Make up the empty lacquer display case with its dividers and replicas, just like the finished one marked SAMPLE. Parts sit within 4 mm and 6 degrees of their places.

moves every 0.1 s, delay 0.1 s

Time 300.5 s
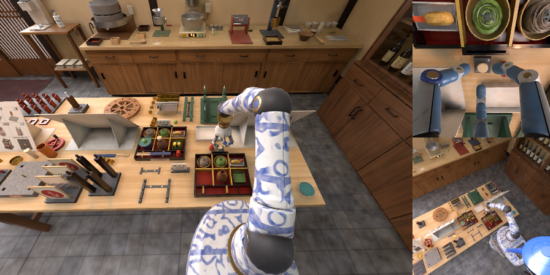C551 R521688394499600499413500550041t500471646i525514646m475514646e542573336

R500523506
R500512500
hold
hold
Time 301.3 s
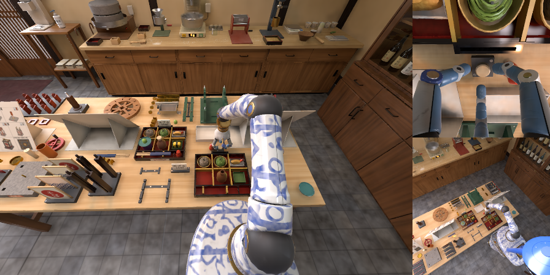C551 R520697395500600500413500550041t500471646i525514646m475514646e541579339

R499512499500500499500
R500507500
R500503500
Ri499501501
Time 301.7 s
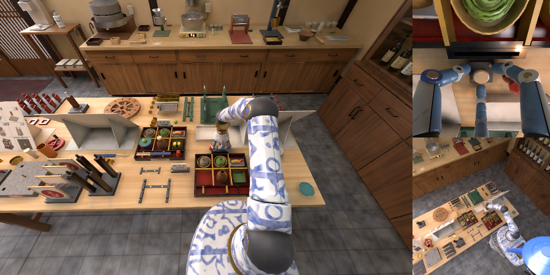C551 R520700395500600500413500550041t500471646i525514646m475514646e540581340

Rt500502501i498500501m502499501
Rt500507501i494497501m507496501
Rt500512500i490495500m510494500
Rt500502499i489495500m512494499
Rt500502499i492496500m502498499
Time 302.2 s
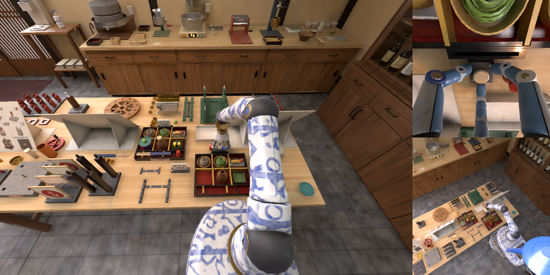C551 R520700396500600500413500550030t500476648i519511647m481512648e540581340

Rt500508497i496498498m508495496
Rt500510497i494498496m511495494
R501502499500500500500t500509497i494498496m512494494
Ri492497496m513493494
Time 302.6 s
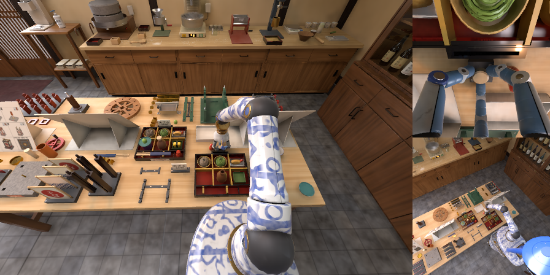C551 R520700396500600500413500550025t500480646i517509646m481511647e540581340

Rt500508497i492496496m514492493
Rt500508496i491495495m515491492
R500500499t500509496i490494495m516491491
R500492499t500510496i489493495m517490491
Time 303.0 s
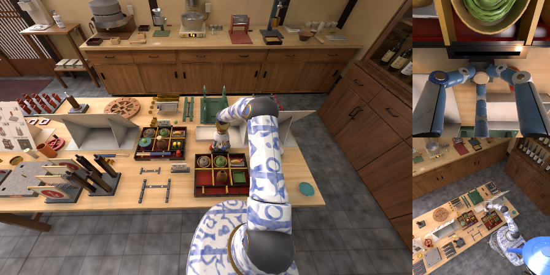C551 R520700395500600501413500550024t500481646i516509645m481511647e540581340

R500481499t500510496i489493494m519489490
R501466499t500509496i490494495m513492493
R501454498t500507497i492496496m509494495
R499450485t500508497i491496496m510493495
